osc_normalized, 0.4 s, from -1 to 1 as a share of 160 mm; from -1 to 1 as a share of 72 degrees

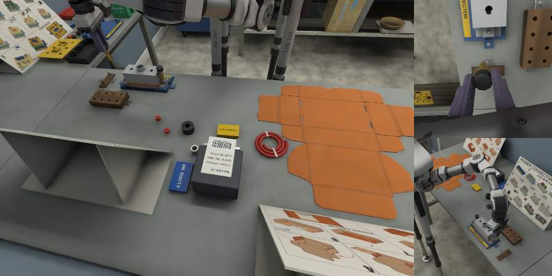R 369 -537 156, 0 0 -100, 99 14 0, 24. Base. Camera 996 -5 524, -57 -16 -81, -18 98 -7

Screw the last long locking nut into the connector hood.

[0.047, 0.155, 0.004, 0.002, -0.005, 0.572, 0.99, 0.000, 0.000, 0.000]
